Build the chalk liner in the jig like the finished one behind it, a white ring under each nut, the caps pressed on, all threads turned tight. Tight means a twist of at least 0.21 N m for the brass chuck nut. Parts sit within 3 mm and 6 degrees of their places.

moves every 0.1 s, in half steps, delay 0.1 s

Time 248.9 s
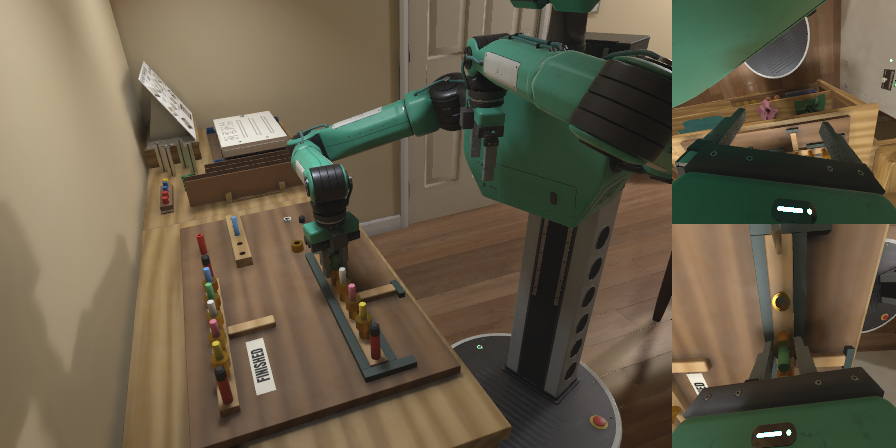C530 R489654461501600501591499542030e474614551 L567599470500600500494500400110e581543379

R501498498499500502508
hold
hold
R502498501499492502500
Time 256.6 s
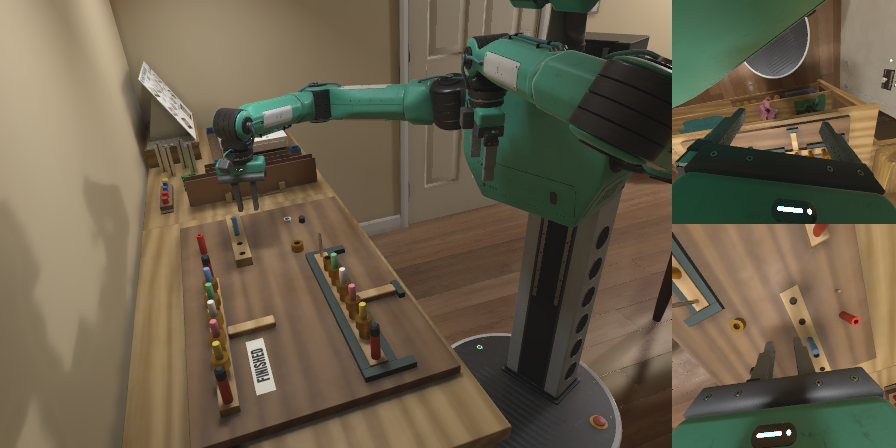C530 R434635510500600500401500487028e482591589 L567599470500600500494500400110e581543379

R449530546499436502500
R475526524502460501500
R492512506502482501500
R500502500502494501500
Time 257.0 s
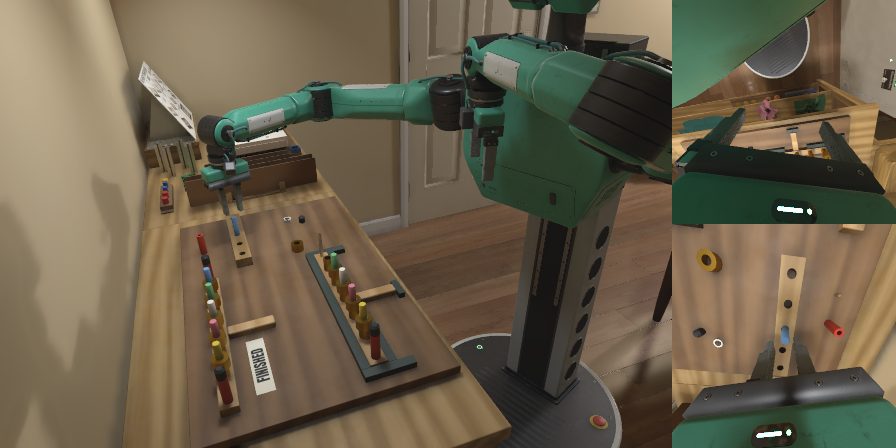C530 R422642521501600499419500442028e483591591 L567599470500600500494500400110e581544379

hold
hold
hold
hold
R504512498500498500500
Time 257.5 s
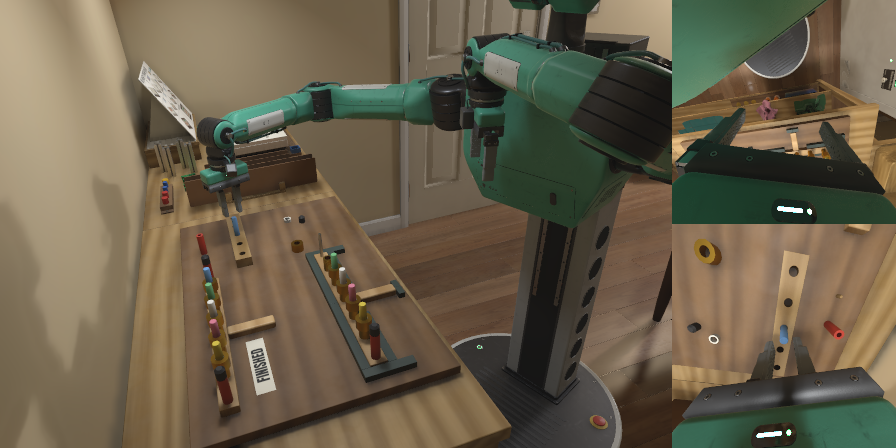C530 R422643521500600500420500440028e483591591 L567599470500600500494500400110e581544379

R504526498500494500500
R504532498499492502500
R501528498499492502500
R503520500500492500500
